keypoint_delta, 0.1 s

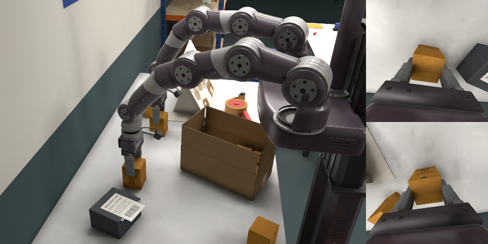R -85 790 1380, 0 100 0, -22 0 -98, 65. L -152 790 1033, 1 100 0, -21 0 -98, 65. Base. Camera 1630, 1 51 86, 100 -3 0

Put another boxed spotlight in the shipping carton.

R509470501503499491500499508 L510469501498500507499500490 B500500500
